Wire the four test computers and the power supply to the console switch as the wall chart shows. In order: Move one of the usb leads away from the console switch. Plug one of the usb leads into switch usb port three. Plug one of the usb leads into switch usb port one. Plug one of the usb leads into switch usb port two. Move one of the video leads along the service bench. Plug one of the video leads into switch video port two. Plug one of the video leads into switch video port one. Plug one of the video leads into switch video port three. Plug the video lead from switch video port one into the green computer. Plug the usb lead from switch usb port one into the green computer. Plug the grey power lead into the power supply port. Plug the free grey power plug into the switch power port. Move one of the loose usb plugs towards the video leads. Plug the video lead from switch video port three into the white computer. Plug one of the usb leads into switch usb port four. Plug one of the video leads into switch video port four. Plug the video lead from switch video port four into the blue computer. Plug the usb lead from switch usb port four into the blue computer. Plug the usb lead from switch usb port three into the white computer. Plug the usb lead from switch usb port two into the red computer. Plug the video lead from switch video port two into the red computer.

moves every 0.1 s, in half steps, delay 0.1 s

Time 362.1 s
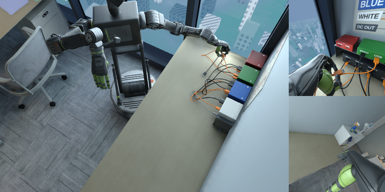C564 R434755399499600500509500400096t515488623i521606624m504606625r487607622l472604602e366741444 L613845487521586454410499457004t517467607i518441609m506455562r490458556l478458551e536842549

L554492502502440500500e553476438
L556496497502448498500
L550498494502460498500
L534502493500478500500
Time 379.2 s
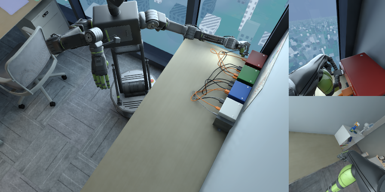C564 R434755399499600500509500400096t515488623i521606624m504606625r487607622l472604602e366741444 L652847489543585470444499417007t515469606i519439609m506455563r490457556l478458551e556827527

hold
Lt504483491
hold
hold
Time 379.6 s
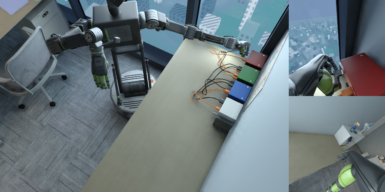C564 R434755399499600500509500400096t515488623i521606624m504606625r487607622l472604602e366741444 L652847489543585470444499417007t515468606i519438609m506455563r490457556l478458551e557826527

hold
hold
hold
hold
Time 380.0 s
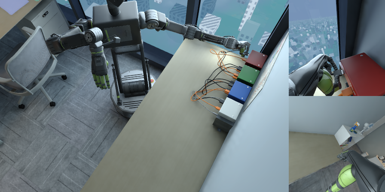C564 R434755399499600500509500400096t515488623i521606624m504606625r487607622l472604602e366741444 L652847489543585470444499417007t515469606i519438609m506455563r490457556l478458551e557826527

hold
L494496502
L490496505
L491498507500492502500t504482490e502496502
L493498507500486500500
L495496506500488500500
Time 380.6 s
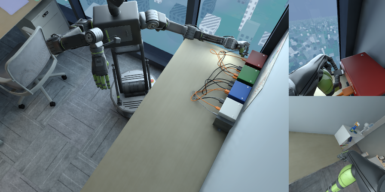C564 R435755399499600500509500400096t515488623i521606624m504606625r487607622l472604602e366741444 L651848490543585470446498416007t516469607i519439609m506455563r490457556l478458551e556827528

L496498504
hold
hold
hold
L500496500
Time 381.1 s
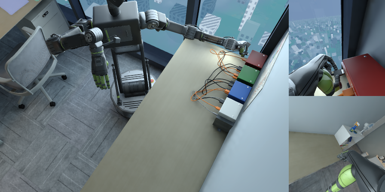C564 R434755399499600500509500400096t515488623i521606624m504606625r487607622l472604602e366741444 L651848490545585473450498413007t516469607i519439609m506455563r490457556l478458551e557826527

L502496498
L504496498
L504494498t504482490
L502494498
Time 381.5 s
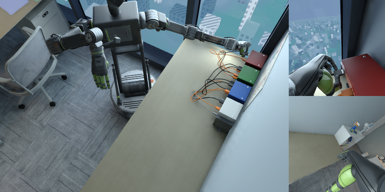C564 R434755399499600500509500400096t515488623i521606624m504606625r487607622l472604602e366741444 L652848490545585473450498413007t516469607i519439609m506455563r490457556l478458551e557826526

L504496498
hold
L502494500
hold
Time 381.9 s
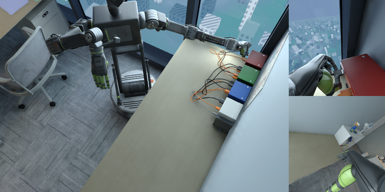C564 R434755399499600500509500400096t515488623i521606624m504606625r487607622l472604602e366741444 L652848489544585473450498413007t516469607i519439609m506455563r490457556l478458551e558825525

hold
hold
L502496498502496498500t506478487i504523484
L502496496502492498500t506477486i504524482
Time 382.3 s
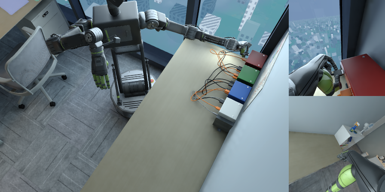C564 R434755399499600500509500400096t515488623i521606624m504606625r487607622l472604602e366741444 L652848489545585473450499413007t516469607i519439609m506455563r490457556l478458551e558825525

L504494496500492500500t506476486
L508496495498494500500i505524483
L511496493500494500500
L513496493500494498500
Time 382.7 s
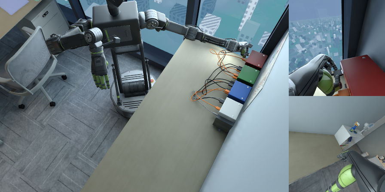C564 R434755399499600500509500400096t515488623i521606624m504606625r487607622l472604602e366741444 L653848489546586476455499411007t516469607i518439609m506455563r490457556l478458551e559824523

L515494491500496498500
L515496491
L513496491t505476486
L515496491
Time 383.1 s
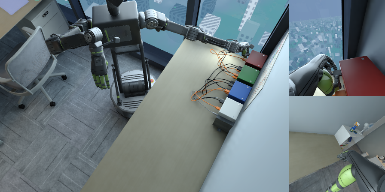C564 R434755399499600500509500400096t515488623i521606624m504606625r487607622l472604602e367741444 L654847488547586478458500409007t514468606i518438609m506455563r490457556l478458551e560822520

hold
hold
hold
L508498495t504488494i503514493
L504498498t501500500i500501500
